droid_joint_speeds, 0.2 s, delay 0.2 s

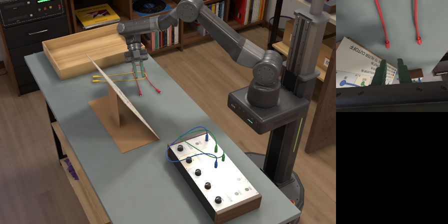R joints 50 65 44 36 99 55, 502 -404 942, 18 68 -71, -95 29 4, 22. Torso joints 492. Base. Camera 1241 1157 2118, -39 -67 -63, -87 50 0

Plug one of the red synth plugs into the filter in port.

[0.04, 0.12, -0.10, 0.09, 0.04, -0.05, 0.80, 0.000, 0.000, 0.000, 0.00]
